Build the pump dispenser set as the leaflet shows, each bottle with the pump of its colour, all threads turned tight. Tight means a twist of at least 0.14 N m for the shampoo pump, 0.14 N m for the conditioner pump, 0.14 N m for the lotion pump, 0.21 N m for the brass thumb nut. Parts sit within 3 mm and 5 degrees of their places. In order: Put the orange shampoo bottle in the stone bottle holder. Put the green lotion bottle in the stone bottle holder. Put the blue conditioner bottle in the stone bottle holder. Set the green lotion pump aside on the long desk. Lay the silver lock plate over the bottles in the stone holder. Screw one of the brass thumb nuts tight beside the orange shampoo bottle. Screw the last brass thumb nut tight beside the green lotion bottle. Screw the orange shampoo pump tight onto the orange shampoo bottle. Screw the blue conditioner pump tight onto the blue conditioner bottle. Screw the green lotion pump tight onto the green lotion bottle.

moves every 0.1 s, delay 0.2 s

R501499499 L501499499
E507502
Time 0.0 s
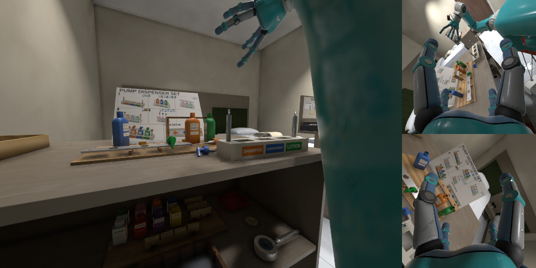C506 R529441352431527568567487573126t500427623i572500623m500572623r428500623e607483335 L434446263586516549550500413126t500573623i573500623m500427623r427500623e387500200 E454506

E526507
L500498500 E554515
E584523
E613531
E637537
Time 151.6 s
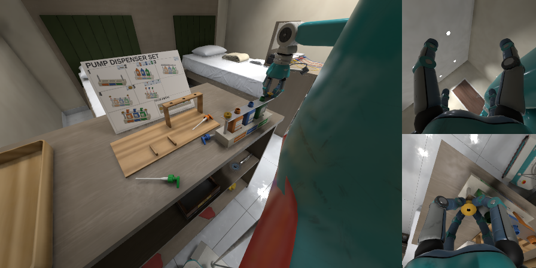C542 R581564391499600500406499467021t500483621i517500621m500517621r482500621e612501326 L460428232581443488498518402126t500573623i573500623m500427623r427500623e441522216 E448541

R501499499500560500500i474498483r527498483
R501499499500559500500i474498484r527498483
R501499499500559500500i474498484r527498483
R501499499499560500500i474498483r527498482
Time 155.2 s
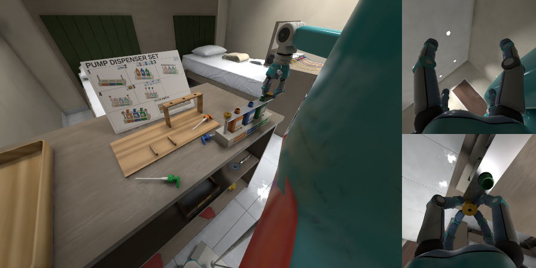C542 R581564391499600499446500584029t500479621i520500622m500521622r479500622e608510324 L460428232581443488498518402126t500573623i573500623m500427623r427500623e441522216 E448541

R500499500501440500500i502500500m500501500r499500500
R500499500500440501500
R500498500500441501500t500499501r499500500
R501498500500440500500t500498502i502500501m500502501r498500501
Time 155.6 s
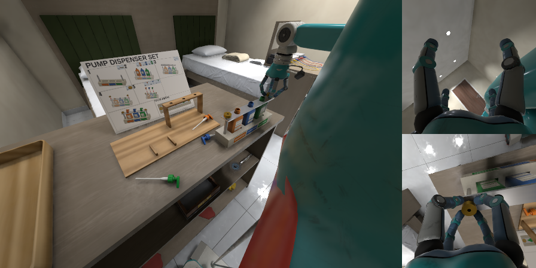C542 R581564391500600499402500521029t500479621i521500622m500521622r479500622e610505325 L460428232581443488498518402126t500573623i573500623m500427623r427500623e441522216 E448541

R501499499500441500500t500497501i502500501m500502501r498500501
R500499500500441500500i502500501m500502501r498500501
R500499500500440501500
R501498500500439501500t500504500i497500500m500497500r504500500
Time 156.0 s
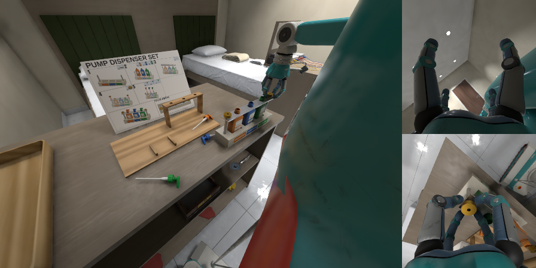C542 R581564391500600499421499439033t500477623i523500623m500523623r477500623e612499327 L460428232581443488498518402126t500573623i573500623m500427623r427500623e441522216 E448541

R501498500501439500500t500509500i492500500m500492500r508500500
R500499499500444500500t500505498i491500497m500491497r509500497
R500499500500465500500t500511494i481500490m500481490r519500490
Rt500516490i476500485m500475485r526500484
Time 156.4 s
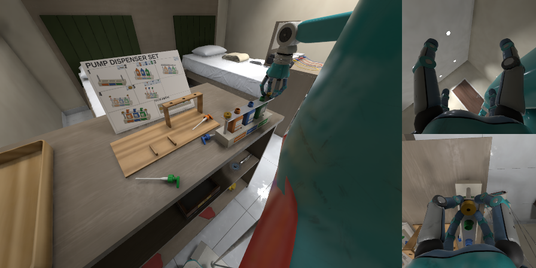C542 R581564391500600499498499400028t500480623i521500623m500521623r479500623e613494328 L460428232581443488498518402126t500573623i573500623m500427623r427500623e441522216 E448541

Rt500513494i482500490m500482491r520500489
R501497500500500500500t500512494
Rm500483491
hold
R500498500500504500500t500515492i478500488m500478487r524500486
R500498500500525500500t500517490i476499485m500476485r526499483
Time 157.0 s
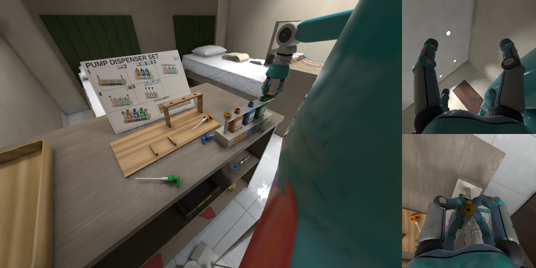C542 R581565391500600499529499404022t500482621i517500621m500517622r482500622e613493328 L460428232581443488498518402126t500573623i573500623m500427623r427500623e441522216 E448541

R500497500501547500500t500516492i478499487m500478487r524499485
R500498500501558500500t500512494i483499491m500483491r519499489
R500498500500560500500i481499490m500481490r521499489
R500498500500560500500i483499491m500482491r519499490e497513496
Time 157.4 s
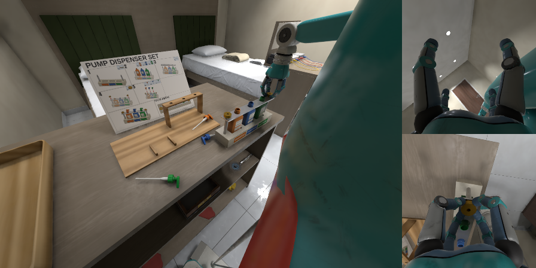C542 R581565391500600499494499400021t500482621i517500621m500517622r482500622e613494328 L460428232581443488498518402126t500573623i573500623m500427623r427500623e441522216 E448541

R500498500500560500500t500514492i479499488m500479488r522499487
R501498499500561500500t500513493i481499489m500481489r521499488
R501498499500560500500t500512494i482499490m500482490r519499489
R501498499500560499500i482499490r519499489
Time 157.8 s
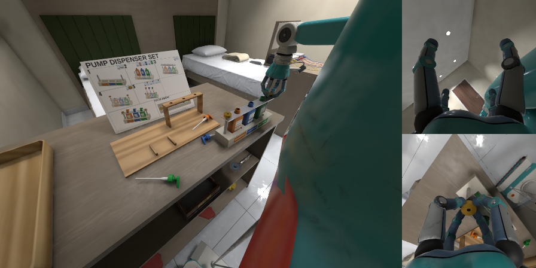C542 R581564391499600499419499442022t500482621i517500622m500517622r482500622e612499326 L460428232581443488498518402126t500573623i573500623m500427623r427500623e441522216 E448541

R501498499499561499500t500514493i480499489m500479488r522499487
R501498499500561500500t500513493i481499489m500481489r521499488
R501498499500560500500t500515492i478499487m500478487r524499486
R501498499500560500500t500517490i475499485m500475484r526499483
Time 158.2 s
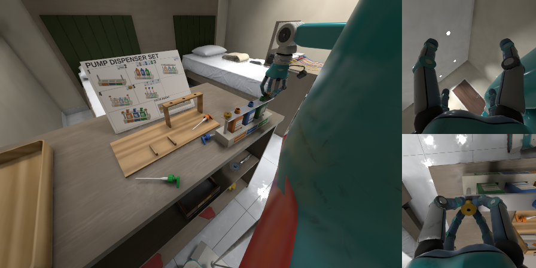C542 R581564391499600499404500527022t500482622i517500622m500517622r482500622e610504325 L460428232581443488498518402126t500573623i573500623m500427623r427500623e441522216 E448541

R501498498500560500500t500518490i474499484m500474483r527499482e490517496
R501498498499561499500i474499483r527499482
R500498498499560500500i474498484r527498483
R500498498500560500500t500517490i474498484r527498483
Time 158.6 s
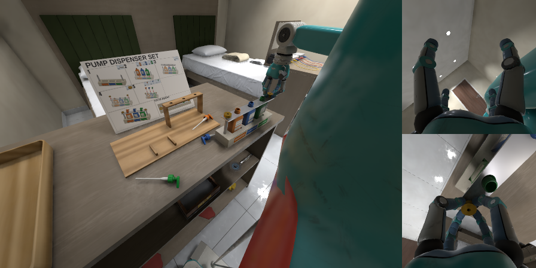C542 R581565391499600500471500596021t500483621i517500621m500517622r483500622e606512323 L460428232581443488498518402126t500573623i573500623m500427623r427500623e441522216 E448541

R500498498500560499500i475498484r527498483
R500498498499560499500i474498484r527498483
R500498498500561500500i474498484r527498483
R500498498500560500500i474498484r527498483
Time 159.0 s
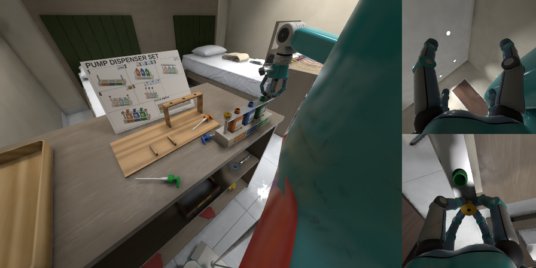C542 R581565391499600500546500589021t500483621i517500621m500517622r483500622e601517322 L460428232581443488498518402126t500573623i573500623m500427623r427500623e441522216 E448541

R500498497500560500500i474498484r527498483
R499498498499560500500i474498484r527498483
R499498498499561499500i474498484r526498483
R499498498499560499500i474498484r527498483
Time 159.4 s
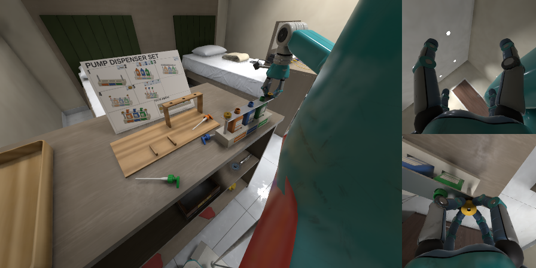C542 R581564391499600500598501519021t500482621i517500622m500517621r483500622e594524321 L460428232581443488498518402126t500573623i573500623m500427623r427500623e441522216 E448541

R499498498500556500500t500513493i480498489m500480489r521498488
R499498498500535500500t500505498i493499497m500493497r508499497
Rt500499500i501500500m500501500r499500500
R499498498500499500500t500498500i502500500m500502500r498500500
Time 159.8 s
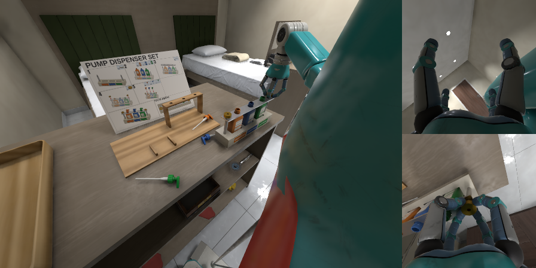C542 R582564391499600500578500437021t500482621i517500622m500517622r483500622e584529321 L460428232581443488498518402126t500573623i573500623m500427623r427500623e441522216 E448541

R499499498500492500500t500498500i502500500m500503500r497500500
R500499499500472500500
R500499500500452500500
R501499500500442501500i499500499
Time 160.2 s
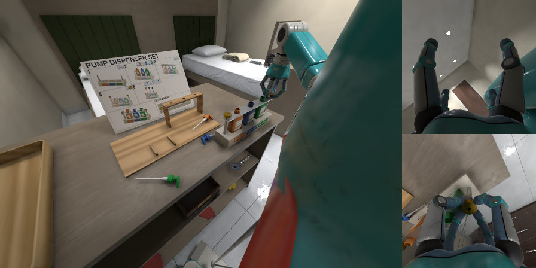C542 R581564391499600500577500436027t500479622i522500623m500520622r480500622e584529321 L460428232581443488498518402126t500573623i573500623m500427623r427500623e441522216 E448541

R501498500500440501500e526487500
R500498500500440501500
R500499499500440501500
R500499500501440501500
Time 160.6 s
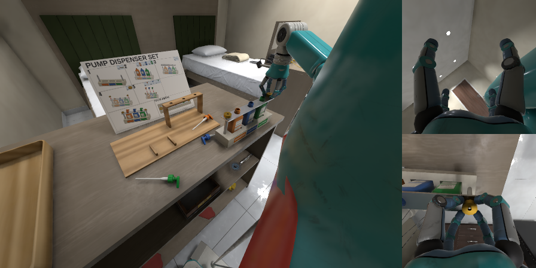C542 R581564391500600499599500515029t500479622i522500622m500521622r479500622e594523322 L460428232581443488498518402126t500573623i573500623m500427623r427500623e441522216 E448541

R501498500501441501500
R501498500500441501500
R501498500500441501500
R500499500500440501500
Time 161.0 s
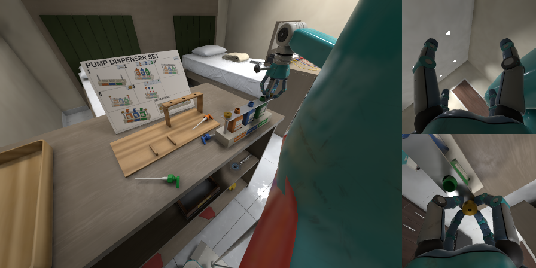C542 R581564391500600500560500580029t500479622i521500622m500521622r479500622e600519322 L460428232581443488498518402126t500573623i573500623m500427623r427500623e441522216 E448541

R500499500500440500500i501500501m500501500r499500500
R501498500500440500500
R500498500500440501500i501500500
R500499499500440501500t500498500i501500500m500501500r498500500
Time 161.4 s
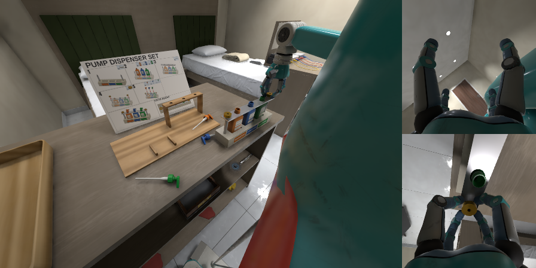C542 R581564391500600499477501597029t500479622i521500622m500521622r479500622e606512323 L460428232581443488498518402126t500573623i573500623m500427623r427500623e441522216 E448541

R501499500500440501500t500497501i502500501m500502501
R501498500500440500500i502500501r498500501
R500498500500440500500m500502501
R500498500500440501500i501500500r499500500
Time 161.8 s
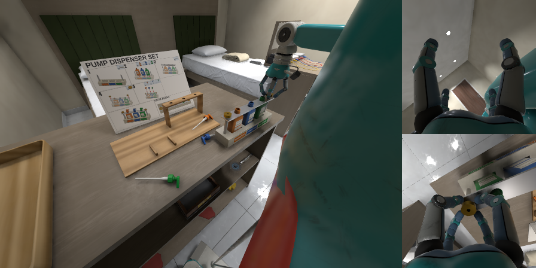C542 R581564391499600499410500543032t500477622i523500623m500523622r477500623e610505325 L460428232581443488498518402126t500573623i573500623m500427623r427500623e441522216 E448541

R501499500500440501500t500499500r499500500
R501499499500440500500
R500499500501440500500
R500498500501440501500
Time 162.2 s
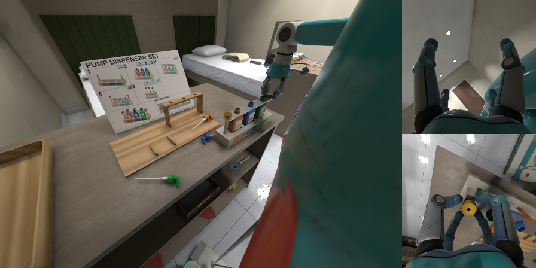C542 R581564391499600499410499457035t500476623i524500623m500524623r476500623e612500327 L460428232581443488498518402126t500573623i573500623m500427623r427500623e441522216 E448541

R500498499500440500500t500504500i496500500m500496500r504500500
R500499500500440500500t500511500i489500500m500489500r511500500
R500499500500444500500t500505498i492500497m500491497r509500497
R501499500500465500500t500502500i498500500m500497500r503500500
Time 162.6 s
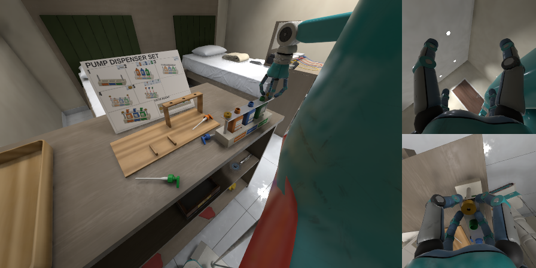C542 R581564391499600500476499403034t500476623i524500623m500524623r476500623e613495328 L460428232581443488498518402126t500573623i573500623m500427623r427500623e441522216 E448541

R501499499500487500500t500507497i491500496m500490496r509500496
Rt500516493i479500489m500479489r521500489
Rt500522487i470500481m500469480r531500480
R500498500t500522487i470500481m500470480r531500480
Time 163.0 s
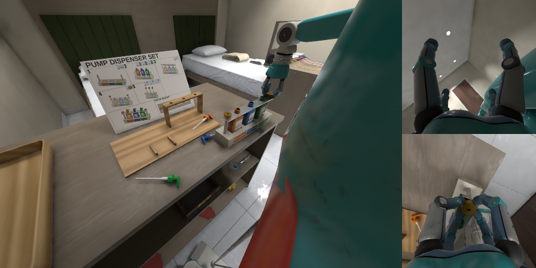C542 R581564391500600500529500404024t500481623i518500623m500518623r481500623e614492329 L460428232581443488498518402126t500573623i573500623m500427623r427500623e441522216 E448541

Rr530500480
R500498500500504500500
R500498499500524500500
R500498499500547500500
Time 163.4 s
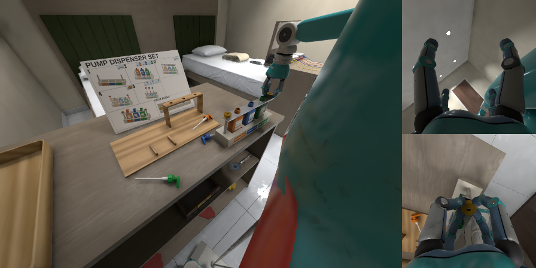C542 R581564391500600499529500404021t500483622i517500622m500517623r483500623e613492329 L460428232581443488498518402126t500573623i573500623m500427623r427500623e441522216 E448541

R500498499500558500500
R500498499500560500500
R500498499500561500500e497513496
R500498499500560500500
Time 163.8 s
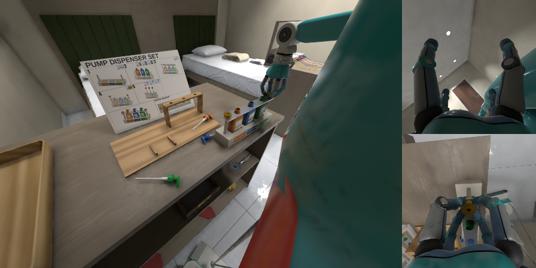C542 R581564391499600499473499404021t500483622i517500622m500517623r483500623e613495328 L460428232581443488498518402126t500573623i573500623m500427623r427500623e441522216 E448541

R500498499500560500500
R500498499500560499500
R500498499500560499500
R500498499500560500500
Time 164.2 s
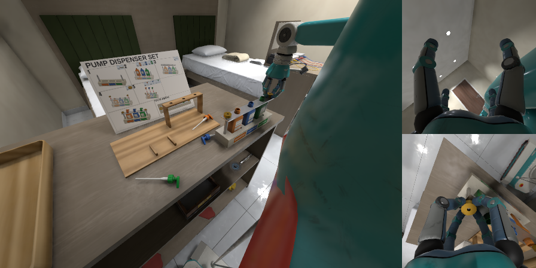C542 R581564391499600500408499461021t500483622i517500622m500517623r482500623e612500326 L460428232581443488498518402126t500573623i573500623m500427623r427500623e441522216 E448541

R500498499500560500500
R500498499500560500500
R500498499500561500500
R500498499500561500500e490517496
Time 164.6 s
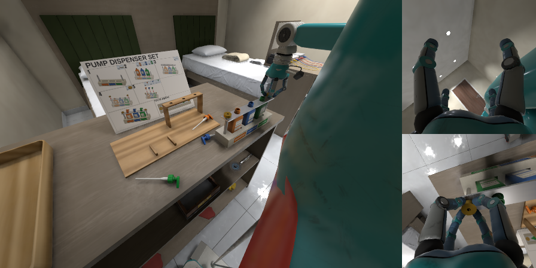C542 R581564391499600500411500547021t500483622i517500622m500517623r482500623e610505325 L460428232581443488498518402126t500573623i573500623m500427623r427500623e441522216 E448541

R500498499500560500500
R500498498500560500500
R500498498499560500500
R500498498499561500500
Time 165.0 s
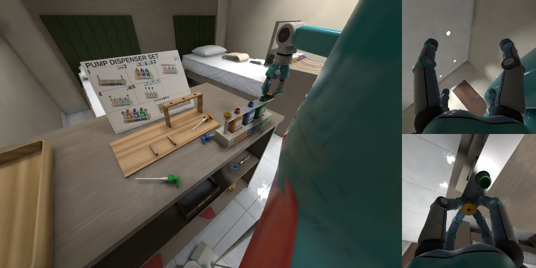C542 R581565391499600500481500598021t500483622i517500622m500517623r483500623e606512323 L460428232581443488498518402126t500573623i573500623m500427623r427500623e441522216 E448541

R500498498500560499500
R500498498500560499500
R500498498499560500500
R500498498499560500500
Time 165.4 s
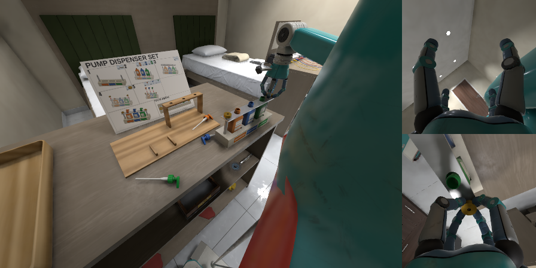C542 R581564391499600500564501576021t500483622i517500622m500517623r483500622e601518322 L460428232581443488498518402126t500573623i573500623m500427623r427500623e441522216 E448541

R499498498500561499500
R499498498500561499500
R499498498499560500500
R499498498499556500500t500516491i477499487m500476486r523499487
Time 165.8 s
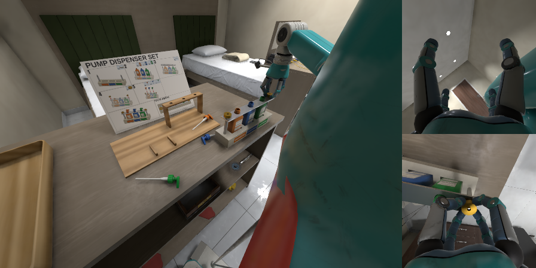C542 R581564391499600500600501498021t500483622i517500623m500517623r483500622e592525321 L460428232581443488498518402126t500573623i573500623m500427623r427500623e441522216 E448541

R499498498500536499500t500506497i491500496m500491496r508500496
Rt500499500i501500500m500501500r499500500
R499499498500499500500t500498500i501500500m500502500r498500500
R500499498499492500500t500498500i502500500m500503500r497500500
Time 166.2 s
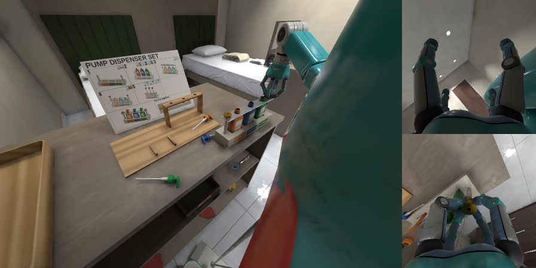C542 R581564391500600500571500429023t500482623i519500623m500518623r483500623e583529321 L460428232581443488498518402126t500573623i573500623m500427623r427500623e441522216 E448541

R500499499500473500500t500497500i502500500m500504500r496500500
R501499500500454501500t500495500i503500499m500505500r495500500
R501499500500445501500t500497500i503500499
R501499500500444501500r497500500
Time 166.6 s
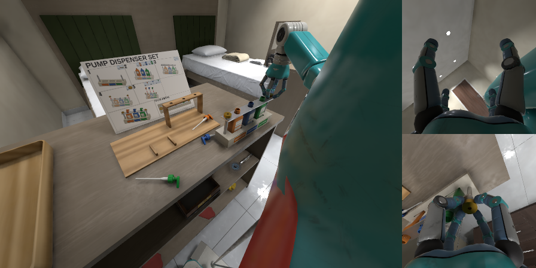C542 R581564391500600499582500443029t500479623i523500624m500521623r480500623e585528321 L460428232581443488498518402126t500573623i573500623m500427623r427500623e441522216 E448541

R501498500501443501500i501500500e523486500
R501498500501444501500
R501498500500444501500
R500499500500444500500
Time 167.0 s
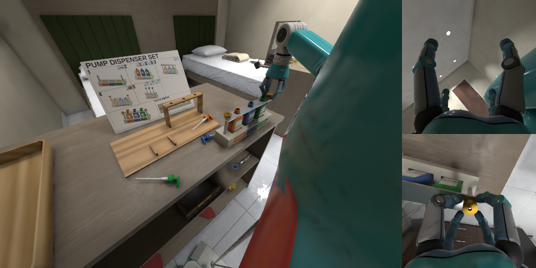C542 R581564391499600500595501531035t500476623i525500623m500525623r476500623e597522321 L460428232581443488498518402126t500573623i573500623m500427623r427500623e441522216 E448541

R500499500500444500500
R500498500500443501500
R501498500500443501500
R501499499500444501500
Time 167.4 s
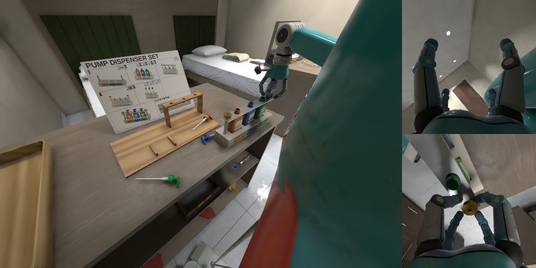C542 R581565391500600499550501587036t500476623i525500623m500525623r475500623e601517322 L460428232581443488498518402126t500573623i573500623m500427623r427500623e441522216 E448541

R500499500500444501500
R500498500500444501500
R501498500500443500500
R501499500500444500500
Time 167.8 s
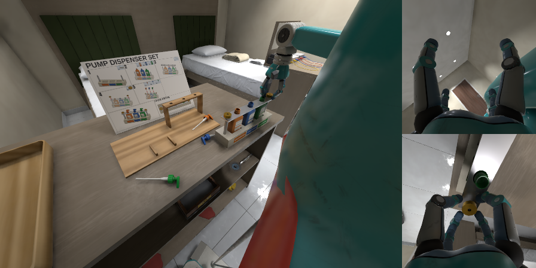C542 R581565391499600499459500591036t500476623i525500623m500525623r475500623e608509324 L460428232581443488498518402126t500573623i573500623m500427623r427500623e441522216 E448541

R500499500500444501500
R501499500500443501500
R501498500501443500500
R500498500500444500500
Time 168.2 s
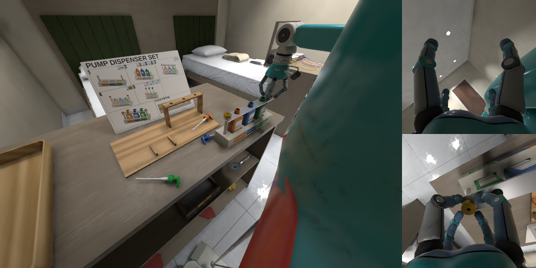C542 R581565391499600499409500540036t500476623i525500623m500525623r475500623e610505325 L460428232581443488498518402126t500573623i573500623m500427623r427500623e441522216 E448541

R500499499500444500500
R500499500500443501500
R501499500500444501500
R501498500500443500500t500504500i497500500m500496500r503500500
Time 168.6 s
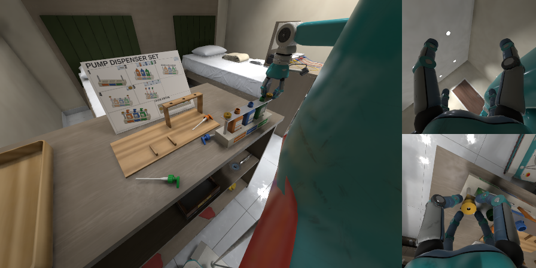C542 R581565391500600499409499459036t500476623i525500623m500525623r475500623e612499327 L460428232581443488498518402126t500573623i573500623m500427623r427500623e441522216 E448541

R501498499500444500500t500511500i489500500m500489500r511500500
R500499499500448500500t500505498i493500498m500492497r507500498
R500499500500467500500t500499500i498500500m500497500r502500500
R500499500500487501500t500505499i496500499m500494498r506500498
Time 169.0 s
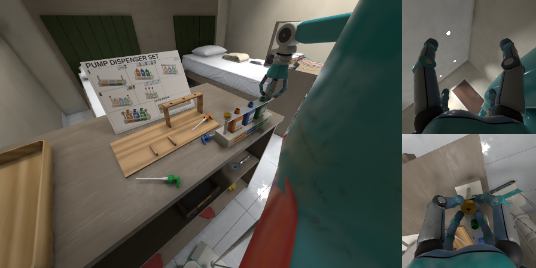C542 R581565391500600499470499405028t500480623i522500623m500521623r479500623e613495328 L460428232581443488498518402126t500573623i573500623m500427623r427500623e441522216 E448541

R500498500t500514494i484500492m500483492r517500492
Rt500522489i472500484m500472483r527500484
Ri473500483m500472482r527500483
Rt500516492i479500489m500478488r521500489
